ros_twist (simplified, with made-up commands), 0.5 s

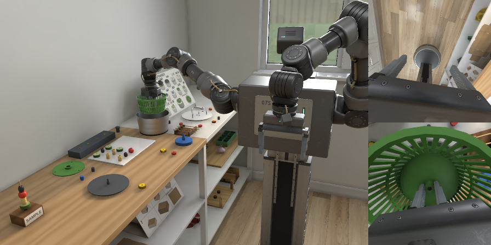R -230 -811 149, 0 0 -100, 1 100 0, 23. L 454 55 301, 0 0 -100, 0 -100 0, 110. Base. Camera 1396 199 743, -84 -42 -34, -43 90 -4

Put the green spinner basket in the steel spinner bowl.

right_twist: {linear: {x: 0.000, y: 0.001, z: -0.093}, angular: {x: 0.00, y: 0.00, z: 0.00}}
right_gripper: {position: 0.000}
left_twist: {linear: {x: 0.000, y: 0.000, z: 0.000}, angular: {x: 0.00, y: 0.00, z: 0.00}}
left_gripper: {position: 0.110}
cmd_vel: {linear: {x: 0.000, y: 0.000}, angular: {z: 0.000}}
